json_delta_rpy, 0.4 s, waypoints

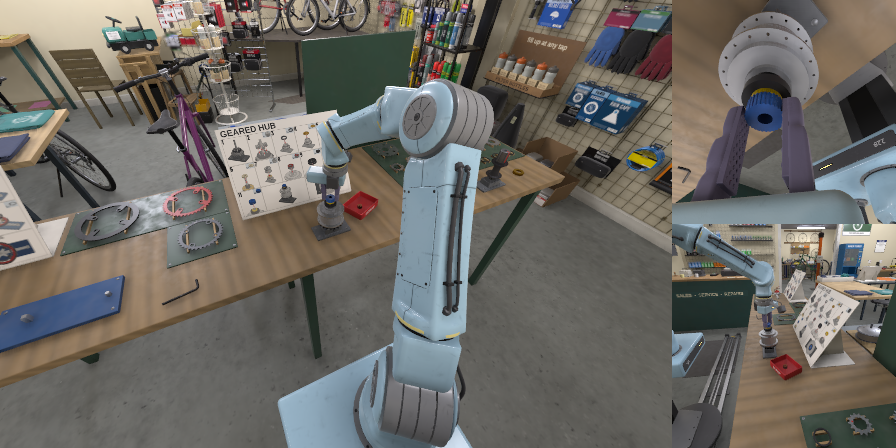R 573 -96 146, 0 1 -100, -57 -82 -1, 26. Camera 14 151 641, 65 -29 -71, -41 -91 0

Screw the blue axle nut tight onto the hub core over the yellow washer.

{"arm": {"position": {"x": -2.9, "y": 3.2, "z": -1.0}, "rotation": {"roll": -0.1, "pitch": 0.4, "yaw": -16.9}, "grip": 0.00}}
